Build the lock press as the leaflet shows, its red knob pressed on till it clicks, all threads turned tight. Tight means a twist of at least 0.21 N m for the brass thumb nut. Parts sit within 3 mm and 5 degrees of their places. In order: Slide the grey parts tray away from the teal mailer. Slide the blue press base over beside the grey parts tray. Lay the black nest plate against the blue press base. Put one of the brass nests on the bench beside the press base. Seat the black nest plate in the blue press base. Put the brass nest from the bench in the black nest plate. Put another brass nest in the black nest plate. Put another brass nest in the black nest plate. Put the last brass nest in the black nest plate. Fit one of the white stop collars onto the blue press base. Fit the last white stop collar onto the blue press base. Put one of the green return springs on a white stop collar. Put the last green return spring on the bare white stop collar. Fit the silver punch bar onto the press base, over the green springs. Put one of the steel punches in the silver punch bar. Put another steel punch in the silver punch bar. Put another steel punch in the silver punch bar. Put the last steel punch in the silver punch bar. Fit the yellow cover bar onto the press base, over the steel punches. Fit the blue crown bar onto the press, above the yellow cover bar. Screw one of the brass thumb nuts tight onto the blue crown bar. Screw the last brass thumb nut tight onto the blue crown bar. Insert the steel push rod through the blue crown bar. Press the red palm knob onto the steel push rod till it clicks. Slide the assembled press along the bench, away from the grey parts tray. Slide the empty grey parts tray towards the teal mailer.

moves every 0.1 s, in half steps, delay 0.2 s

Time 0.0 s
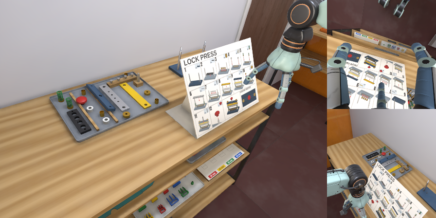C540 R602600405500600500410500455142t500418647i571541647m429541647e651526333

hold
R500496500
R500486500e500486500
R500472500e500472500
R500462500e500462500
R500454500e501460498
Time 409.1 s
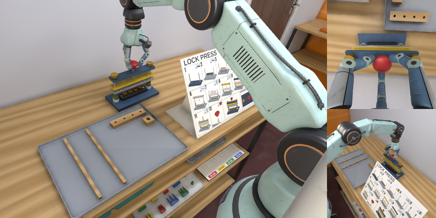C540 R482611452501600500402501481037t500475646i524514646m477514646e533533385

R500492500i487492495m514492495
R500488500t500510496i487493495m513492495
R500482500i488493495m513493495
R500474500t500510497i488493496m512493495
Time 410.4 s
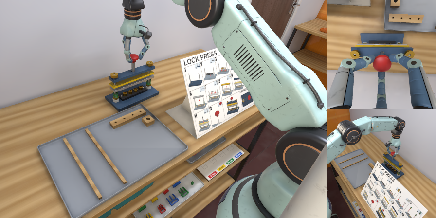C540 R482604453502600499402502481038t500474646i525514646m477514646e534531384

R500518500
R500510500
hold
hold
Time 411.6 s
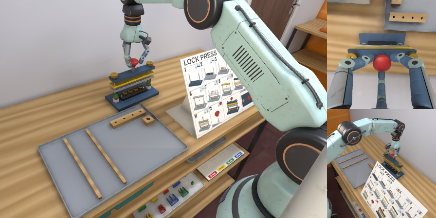C540 R482608453502600499402502481048t500469647i528516647m473516647e534532385

hold
hold
hold
hold
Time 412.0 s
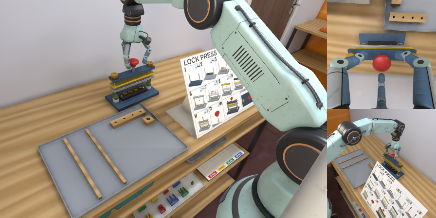C540 R482608453502600499402502481070t500457647i537522647m463521647e534532385

R501508496503500503500
R504516493507500507500
R507518490508500510500
R507518490506500508500
R507522490507500507500
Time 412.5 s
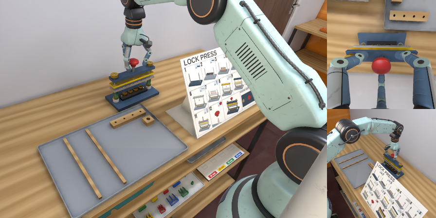C540 R482611452499600503402499481070t500457647i537522647m463521647e535529383

R505522491507500507500
R503524494506500505500
R501526499504500504500
R500528500504500504500
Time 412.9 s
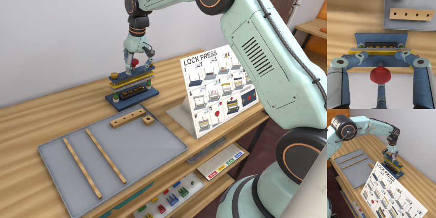C540 R484616450493599508402495481070t500457647i537522647m463521647e538522380

R500526500
R500514500
R500506500
hold
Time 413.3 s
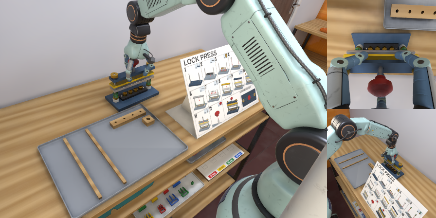C540 R483621450491599510402493481070t500457647i537522647m463521647e537523380

Rt500505500i496497500m504498500
hold
Rt500505500i496497500m504497500
Rt500505500i495498500m504497500
Rt500505500i495498500m504497500
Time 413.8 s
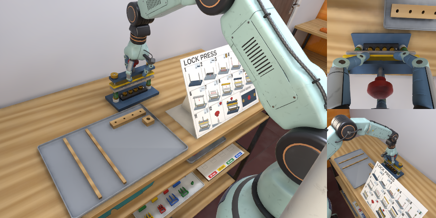C540 R483621450491599510402493481062t500461647i534519647m466519647e537523380

Rt500505500i495498500m505498500
Rt500505500i496497500m501500500
Rt500505500i496497500
Rt500505500i496497500
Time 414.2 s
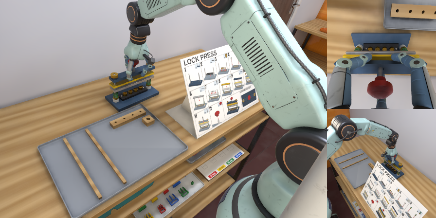C540 R483621450491599510402493481052t500468647i528517647m469518647e537523380

Rt500505500i495498500
Rt500505500i495498500
Rt500506500i495498500
Rt500506500i499500500
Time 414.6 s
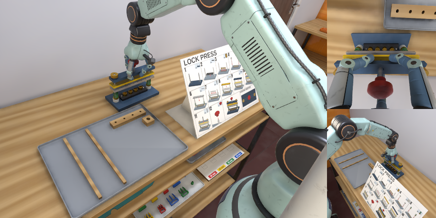C540 R483621450491599510402493481046t500472647i524514647m468518647e537523380

Rt500507500m501500500
Rt500507499i501501500
Rt500508499
Rt500509498
Rt500509498
Rt500510498
hold
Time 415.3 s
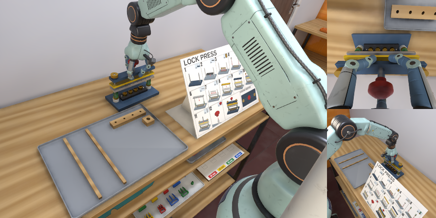C540 R484621450492599510402493481042t500480649i523514647m467520647e537523380

R496500502t500510498
Rt500511497m501498499
Rt500511497
Rt500512497m501498499
Rm501499499
Rt500512497m501499500
Rt500513497m500499500
Rt500512495i494496498m505496499
Rt500519490i484491493m516490495
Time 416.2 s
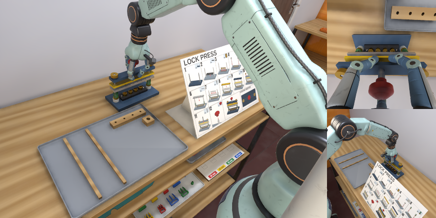C540 R484621450492599510402494481040t500484650i523514647m465521647e538523380

Rt500526484i476486487m526484490
Rt500528483i478487487m529483488
Rt500528483m529482488
Rt500527484i488497494
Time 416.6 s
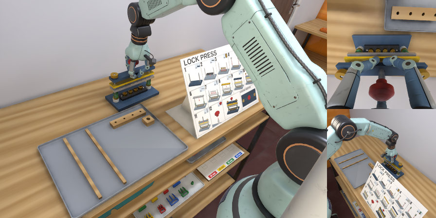C540 R485622450492599510402494481025t500487648i508501639m467521646e538523380

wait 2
R496494510
R502494515
R508494524
R516494530
